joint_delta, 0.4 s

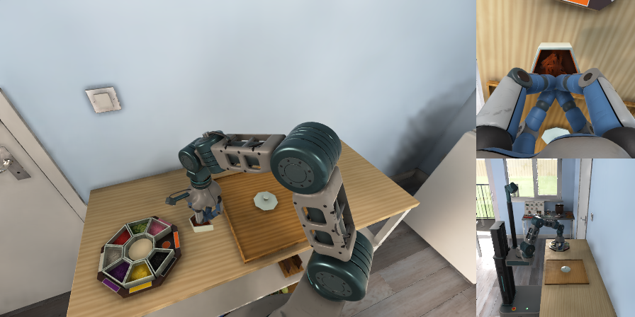R joints 60 -97 21 100 0 59 70, 456 89 111, 0 0 -100, 83 -55 0, 2, tips 0 -10 155, 11 0 156, 0 11 156, -11 0 156. Torso joints 544. Base. Camera 18 134 725, 72 -26 -65, -34 -94 0

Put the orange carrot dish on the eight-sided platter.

R364520570414498513720498t500527481i462500467m500461467r541500465 B500500500
